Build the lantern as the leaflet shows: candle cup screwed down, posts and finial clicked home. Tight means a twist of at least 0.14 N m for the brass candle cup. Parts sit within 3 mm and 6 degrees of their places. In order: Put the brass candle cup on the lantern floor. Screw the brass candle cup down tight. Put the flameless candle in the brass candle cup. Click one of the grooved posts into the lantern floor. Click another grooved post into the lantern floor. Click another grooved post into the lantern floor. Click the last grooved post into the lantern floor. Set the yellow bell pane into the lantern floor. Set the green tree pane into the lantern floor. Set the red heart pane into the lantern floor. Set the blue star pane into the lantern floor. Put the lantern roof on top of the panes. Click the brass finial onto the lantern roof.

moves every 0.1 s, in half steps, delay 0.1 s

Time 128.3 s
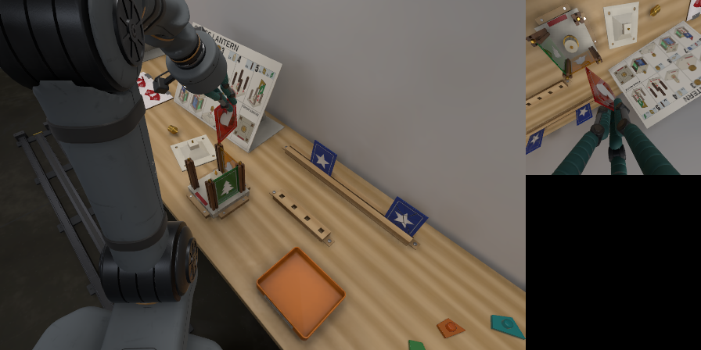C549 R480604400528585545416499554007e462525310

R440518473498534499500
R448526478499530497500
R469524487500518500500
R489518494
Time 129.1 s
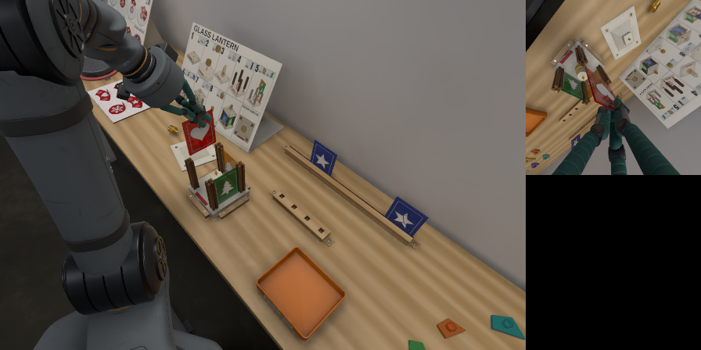C549 R466611393540585535434499575007e449527314

hold
R500500500
hold
R500504500
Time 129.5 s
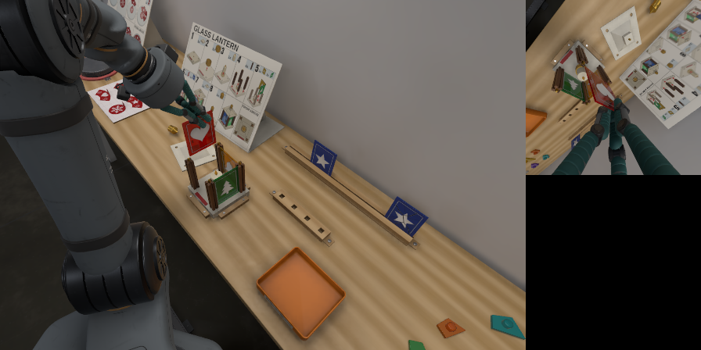C549 R466611393539585535434499575007e449527314

R500508500501500498500
R500512500
R500514500
R500516500
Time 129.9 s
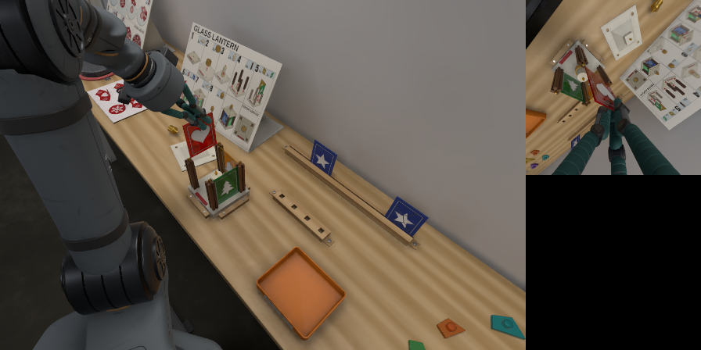C549 R466613393540584536434499575007e449527315

R500516500
R500510500
hold
hold
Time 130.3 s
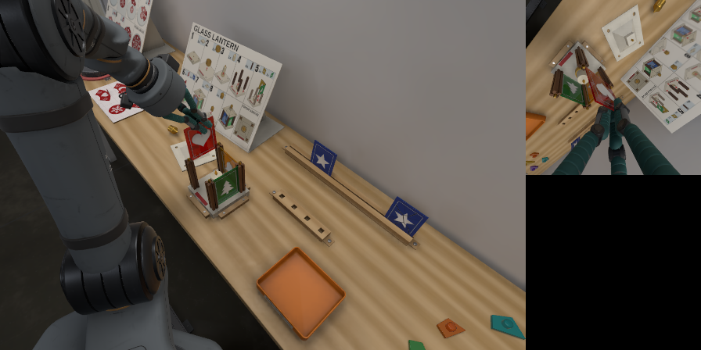C549 R466616393540584536434499575007e448527316

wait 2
R500526500
R501552498
R500566500
R501572498
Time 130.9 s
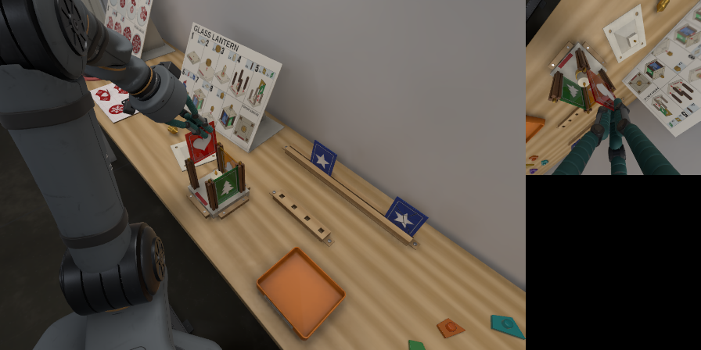C549 R466622394540584536434499575007e448528319

R501570498
R501564498
R499550497
R499536496
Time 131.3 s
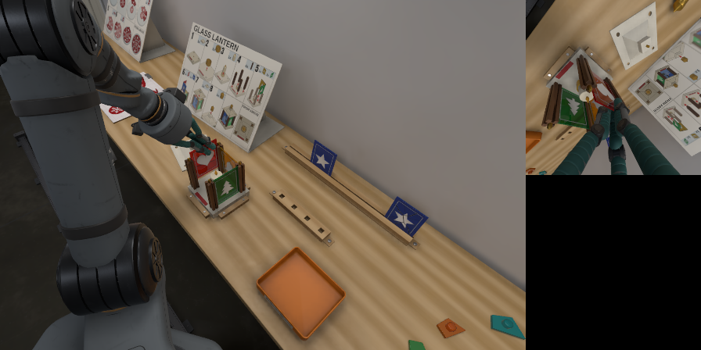C549 R466637394540584536434499575007e445533327

R501522498
R501514498
hold
hold
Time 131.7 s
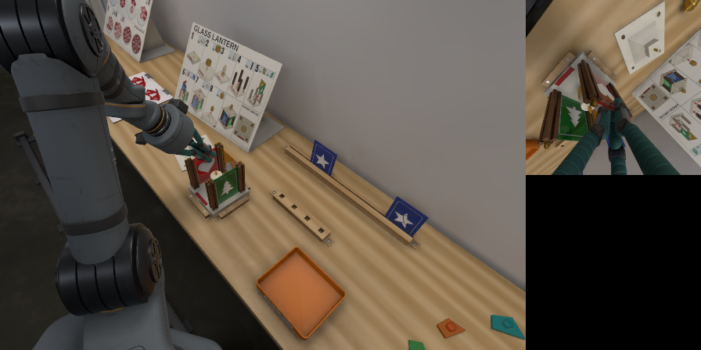C549 R466643394540584536434499575007e444535331

R503502499500502500511
R503500499
hold
hold
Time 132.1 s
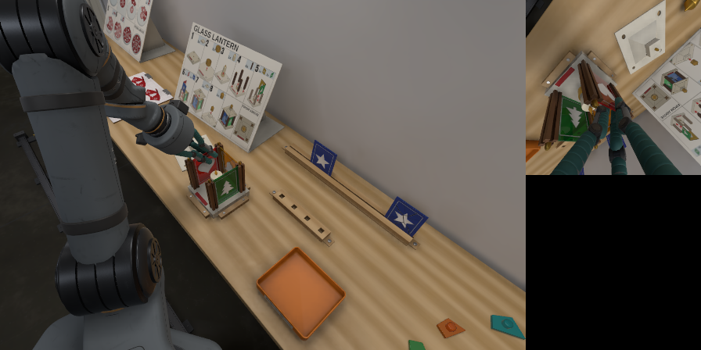C549 R466643394540584536435499576015e444535331

hold
hold
R496466499500500500512
R497432497500498500500
R512430496500488500500
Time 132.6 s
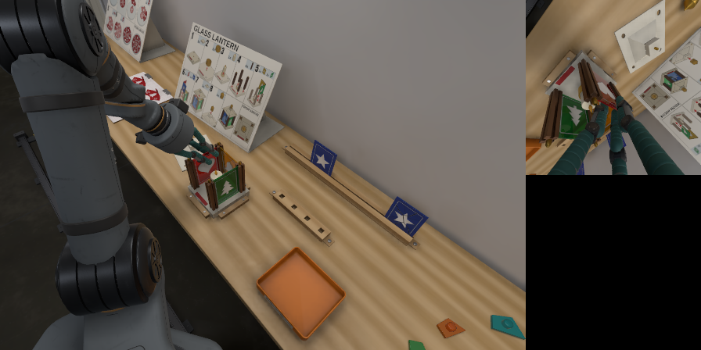C549 R466640394540584536435499576019e445534329

R536448500498478499500
R563470507498472499500
R579484511499468502500
R578492508499464502500
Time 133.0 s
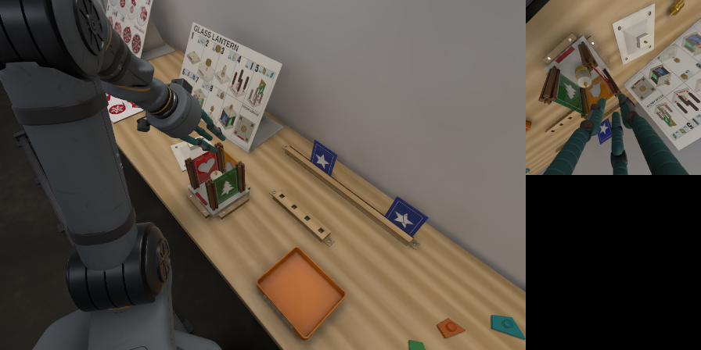C549 R473628393535584541424500566030e453528319

R569496507500462500500
R565498508500462500500
R571500510500462500500
R573500509502464501500
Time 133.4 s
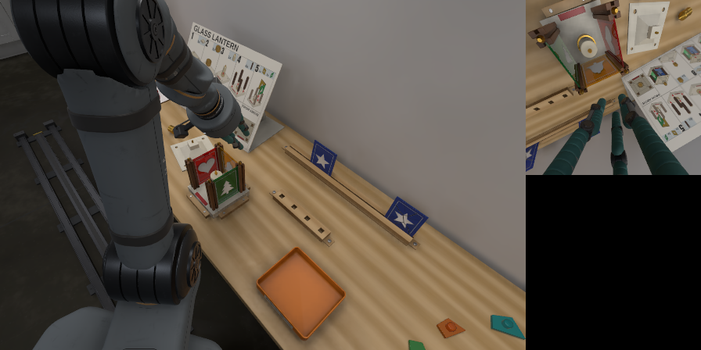C549 R489627395522585548409500542030e470526315

R571500508501466503500
R568500507499468502500
R566502504499466502500e604526481
R566504506499464502500
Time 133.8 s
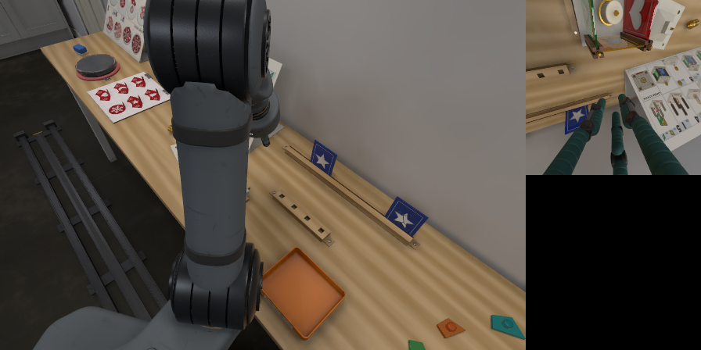C549 R505627398510585552402501518030e494529312

R565502508501462503500
R569500507501460504500
R571498508501460504500
R569500509503460503500
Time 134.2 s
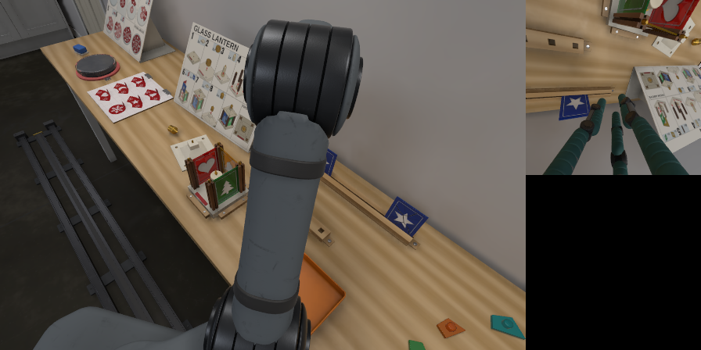C549 R521627399495585552401501490030e512536310

R566502510502460501500
R567504509502460501500
R567510509502462501500
R569518507502464501500
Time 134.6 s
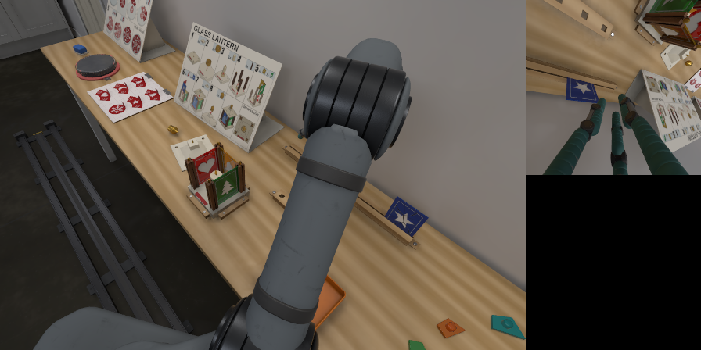C549 R536627401479585548408500461030e527547314

R571528508500462500500
R561532507500468500500
R537524504503480499500
R516512503503490499500
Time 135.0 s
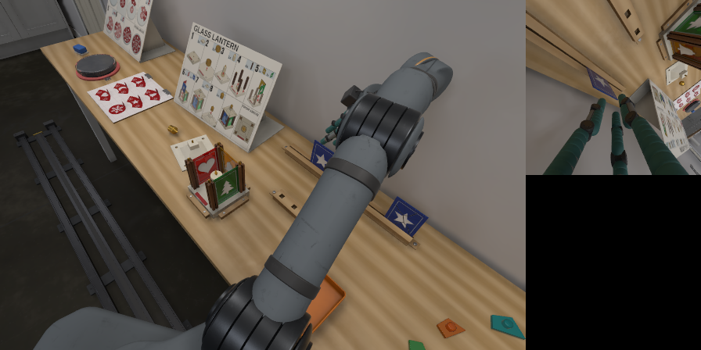C549 R551632402466585541422499438030e541565325

R506502500
hold
hold
hold
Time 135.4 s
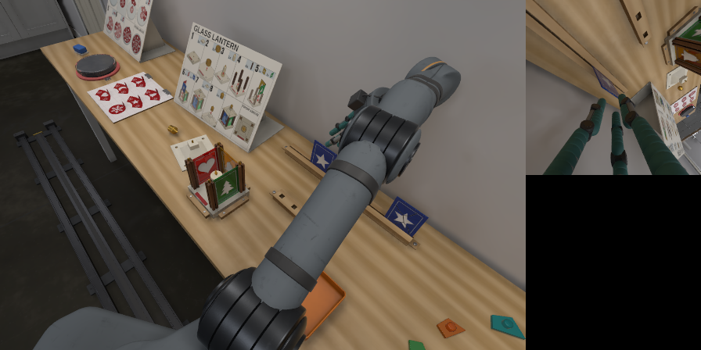C549 R554634402465585540425500434030e543569327

hold
R488520509500498500500
R478540515
R476548521
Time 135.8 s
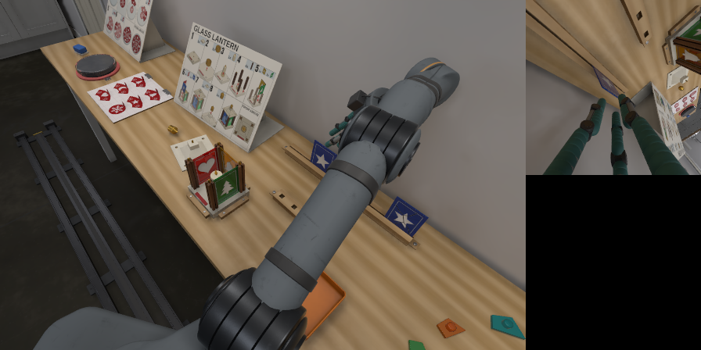C549 R553635403465585540425500434030e543570327

R483546517
R489536513
R493522508500500500470
R496510505
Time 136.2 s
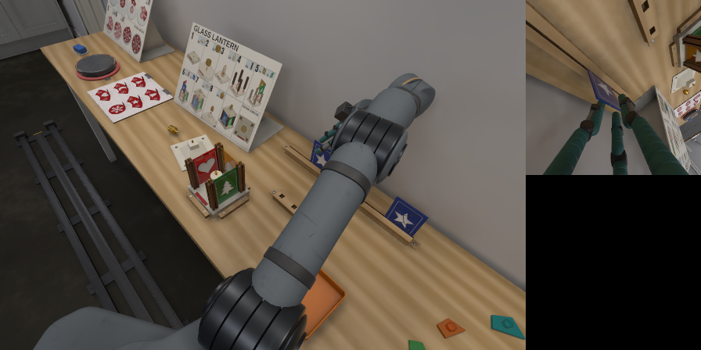C549 R549645406464585540426500433030e541574330

R499504502
hold
hold
R500500500
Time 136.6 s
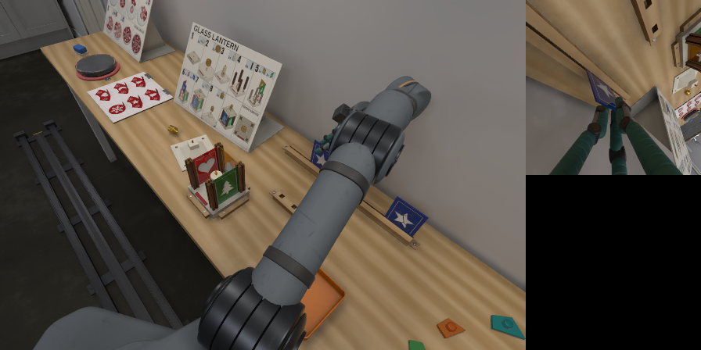C549 R548647407464585540426500433009e541575330

hold
hold
hold
R498470499
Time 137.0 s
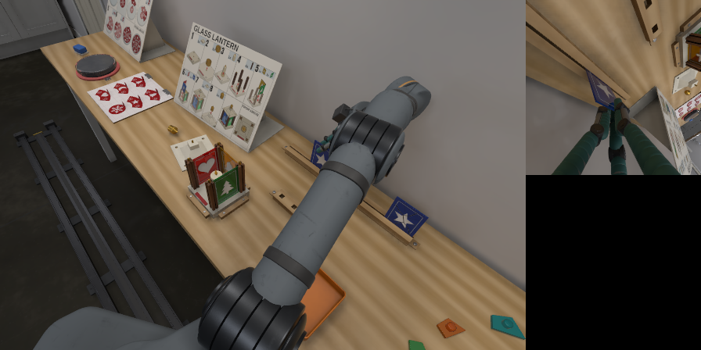C549 R548647407464585540426500433008e541574330

R495438496
R480422485
R462418474
R459410477
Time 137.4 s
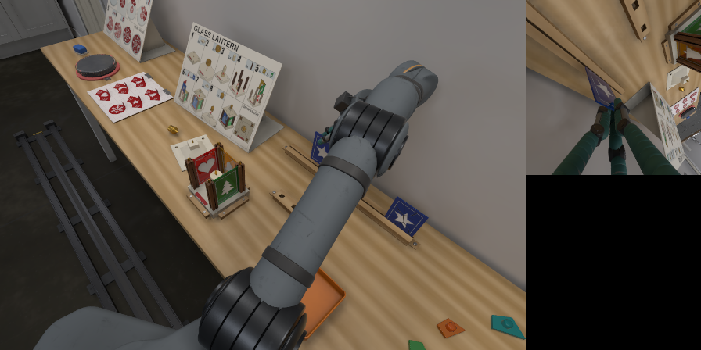C549 R546636406465585540425500434007e539567328

R464406483
R460408488
R450416487
R433432481
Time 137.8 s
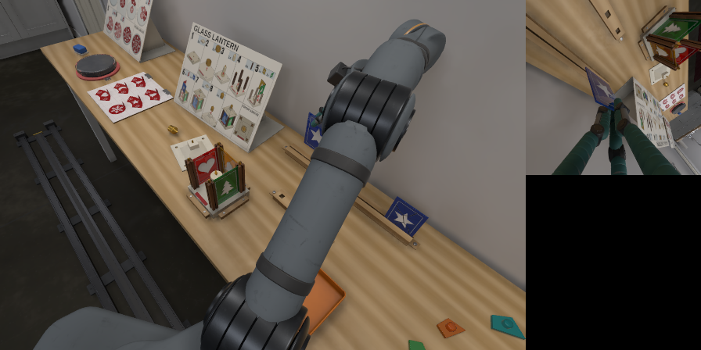C549 R538616402465585540425500434007e532553322

R417450475
R410470473e453454454
R404488471
R403498468497500501500
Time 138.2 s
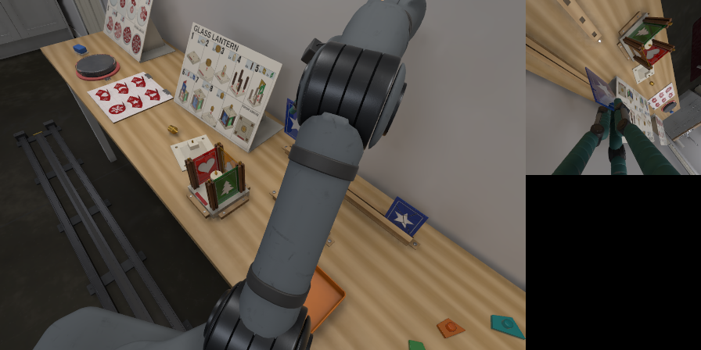C549 R521604397465585540425501434007e522541313

R403498468
R402498470
R402500470
R400500469
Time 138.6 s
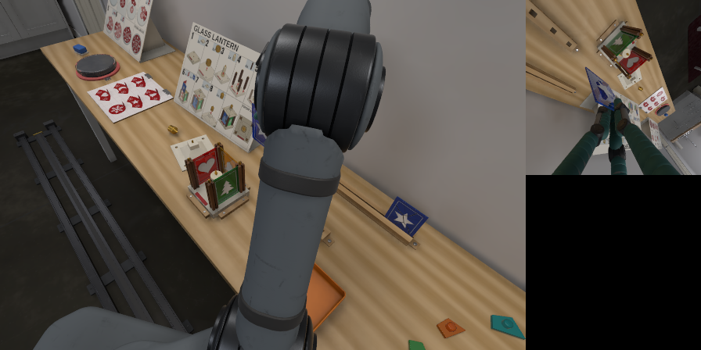C549 R499604390465585540425500434007e511533303

R402500470
R402502470
R405506469
R412516472
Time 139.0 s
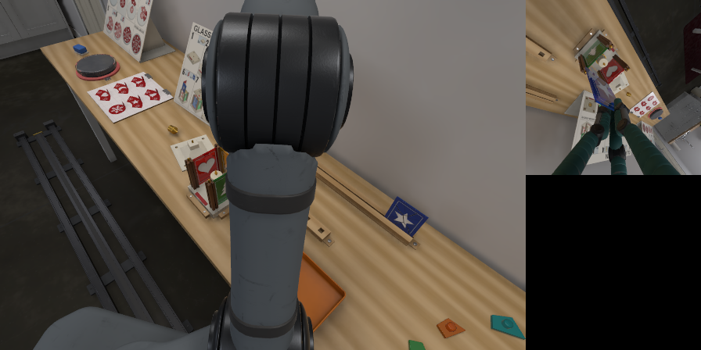C549 R477604383465585540425500434007e503528296

R428526477500500500500
R458524487
R489516496
R501510498
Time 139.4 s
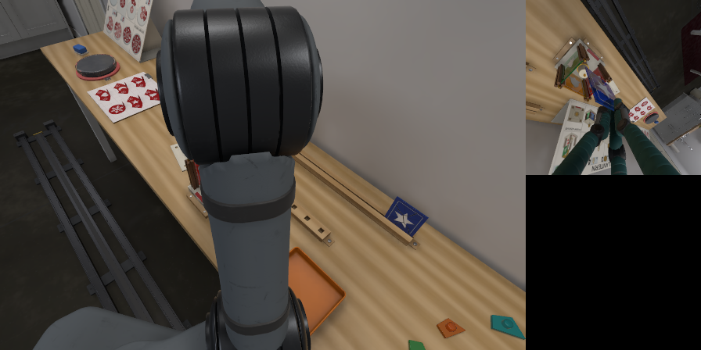C549 R462609378465585540425501434007e498527294

R502506501
hold
R500502500
hold
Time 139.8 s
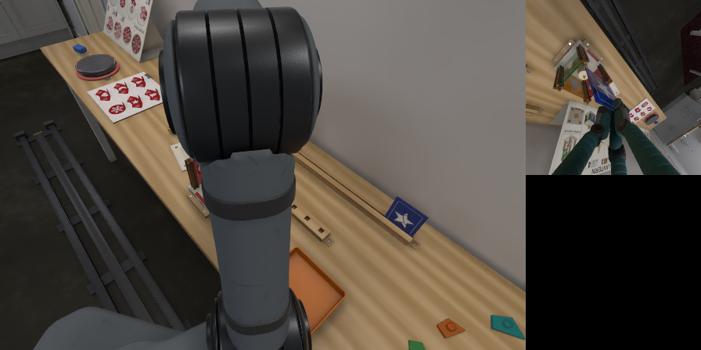C549 R462611378465585540425500434007e498527294

hold
hold
R496508499499502502500
R492516497
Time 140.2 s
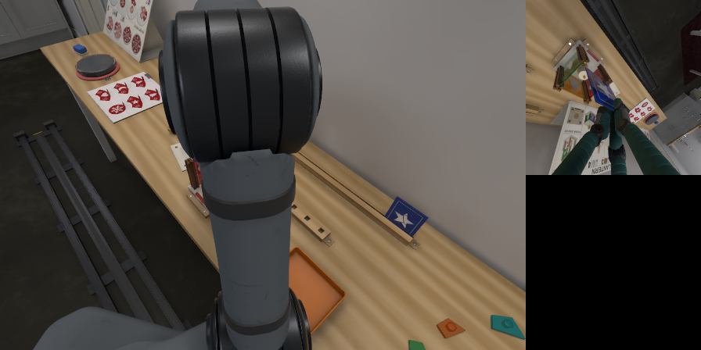C549 R462611378465585540425500434007e498527294

R497518497
R501516498
R500516500
R498514499
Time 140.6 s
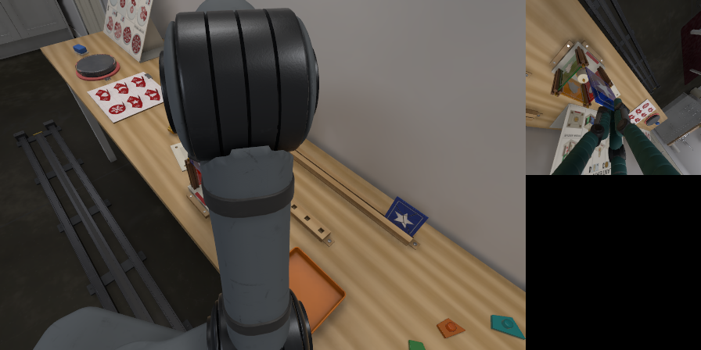C549 R461615378464584540424499435007e497528295

R500508500
hold
hold
hold
R500526500
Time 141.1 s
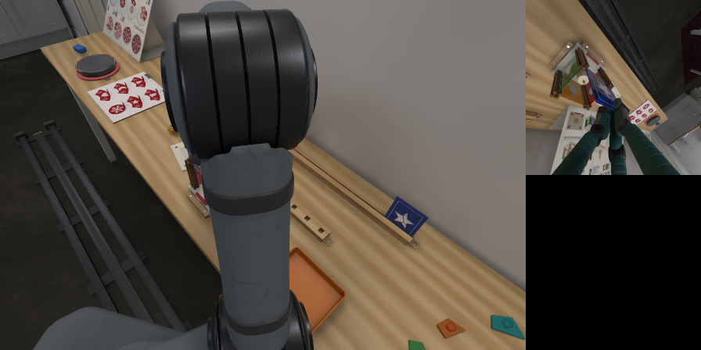C549 R461616378464584540424499434007e497528296

R500552500
R500568500
R501572498
R503570497
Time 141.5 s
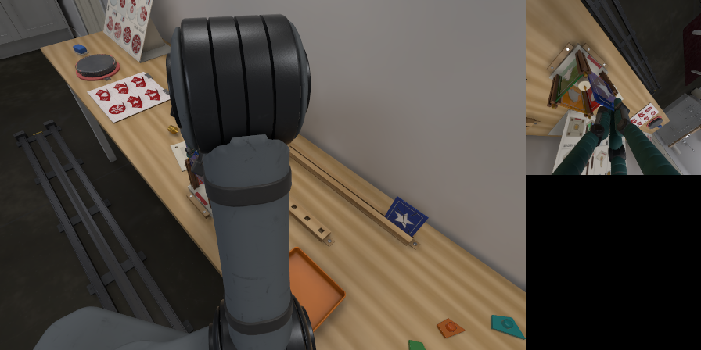C549 R461626378464584540425499434007e497531300

R503562499
R503548499
R501536498
R501524498
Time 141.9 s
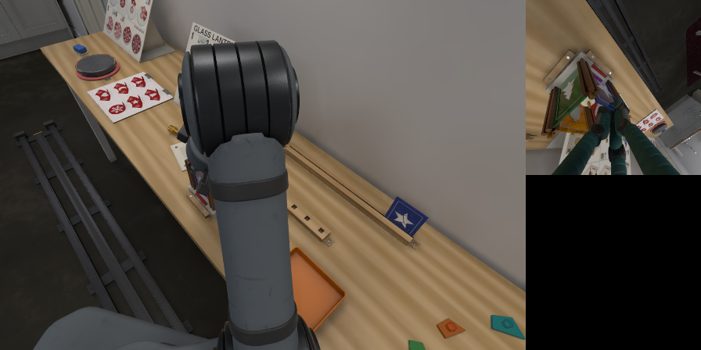C549 R461640378464584540425499434007e496538306

R503514499
hold
hold
R503502499498500499511
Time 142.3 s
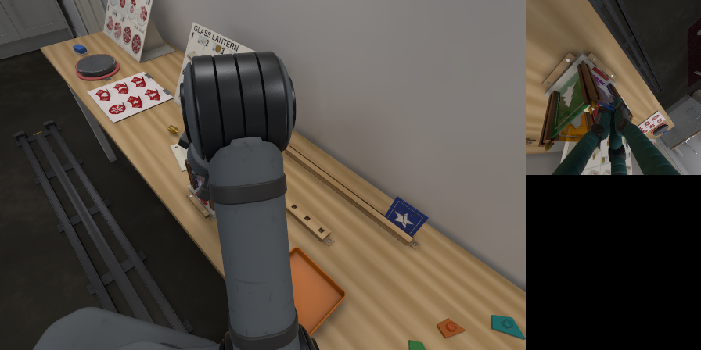C549 R461643378464584540425499434007e496540306

R503500499
hold
hold
hold
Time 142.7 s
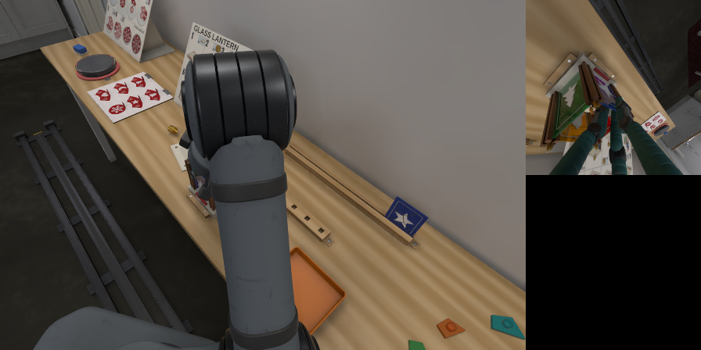C549 R461643378464584540424499434018e496540307

hold
hold
R501466498500500500512
R503436497500502500540
R504436501497508501540
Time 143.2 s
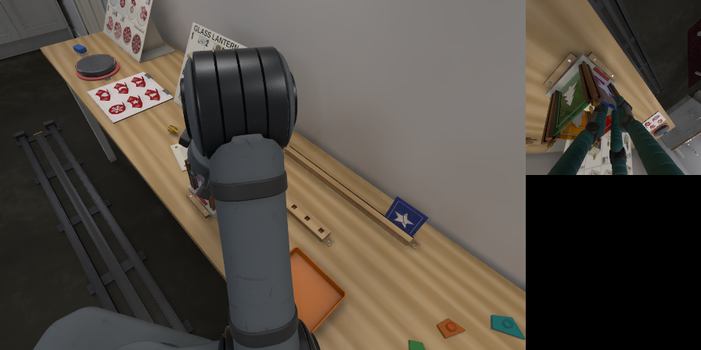C549 R461640378464584540425499434020e496538306

R500448513492516504500
R494466530488524504500
R489482543485530505500e481500531
R489494543485532507500
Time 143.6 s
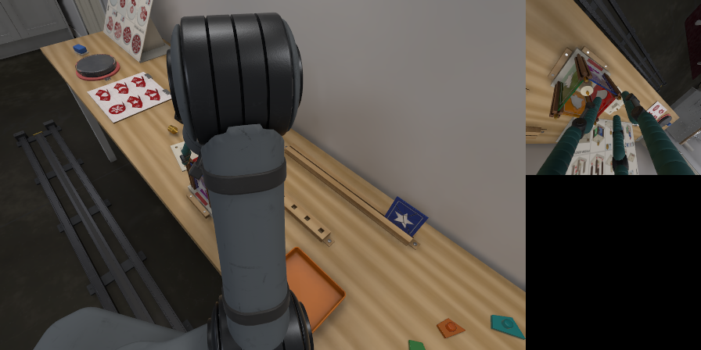C549 R461628380467586539418494444052e495531304

R493498538487532508500
R491498537487532508500
R488500540486532510500
R487500542488532511500
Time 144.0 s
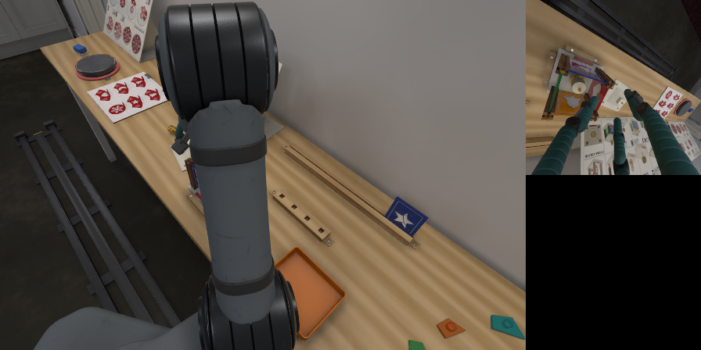C549 R459627389471588537407483467060e491532312

R489500543488532509500
R490500541490532511500
R489500543492532512500
R489500543492532512500
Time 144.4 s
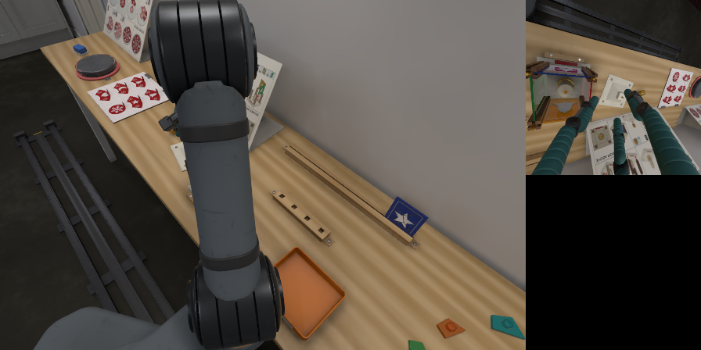C549 R457627398472590535404473492060e487535321

R489500543493532514500
R489502543495532515500
R490504541493532514500
R491508537493532514500
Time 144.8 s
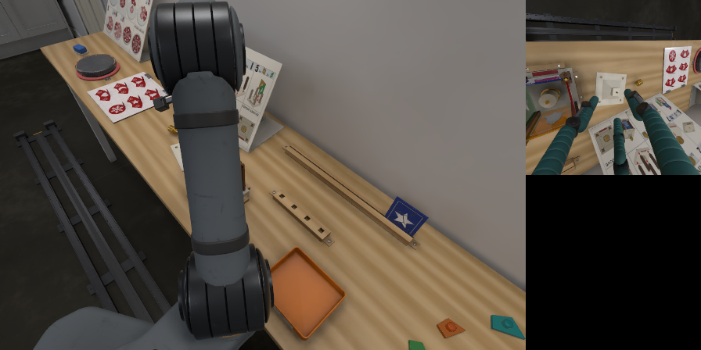C549 R454627408471589536409463518060e484538328

R491516533495532513500
R493522527497532514500
R494524523500532517500
R496530518502532518500
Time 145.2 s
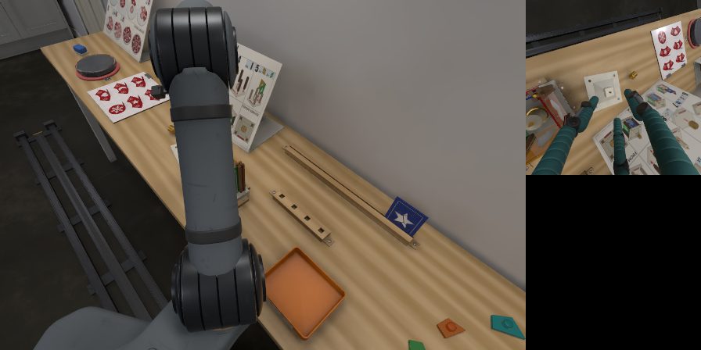C549 R452631415470588538421455541060e482541334

R498534516501532515500
R499538515501532515500
R498540512501532515500
R499542510501532515500
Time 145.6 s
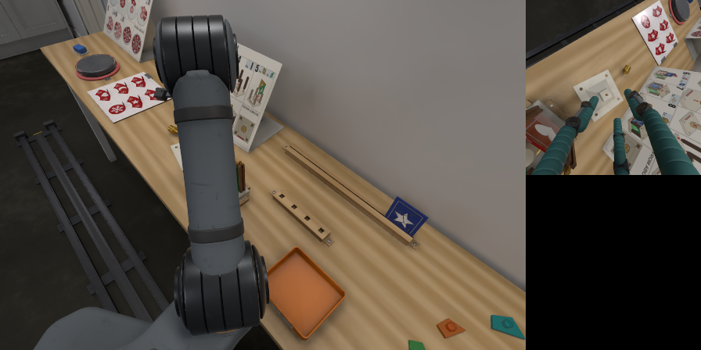C549 R451638419470584546440446559060e482545337

R499538510501530515500
R500528506500520511500
R501514503502510507500
R499504502501504503500
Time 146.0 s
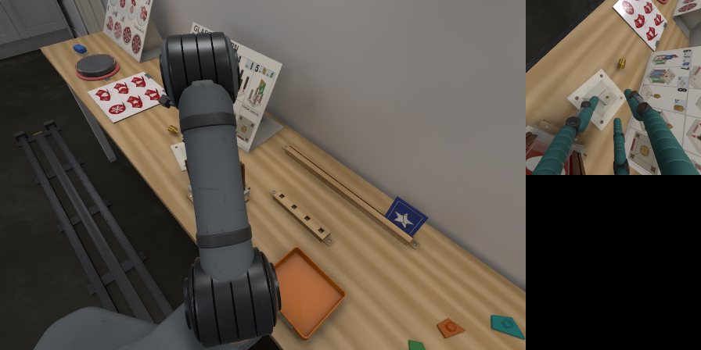C549 R451646421471581552460441570060e482550338

R500502500500502500500
hold
hold
hold
